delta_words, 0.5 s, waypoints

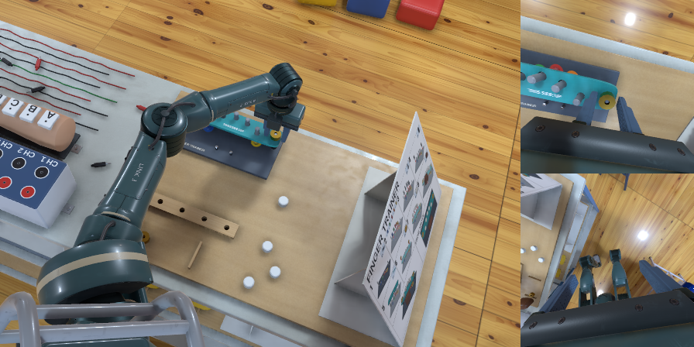R 174 890 64, 0 100 0, 31 0 -95, 110. L 114 1134 769, 0 100 1, 93 0 -36, 35. Base. Camera 1217, 6 87 50, 100 -7 0

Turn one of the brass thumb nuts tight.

R right 0 L up 1 ccw 64 tipright 1 B500500500
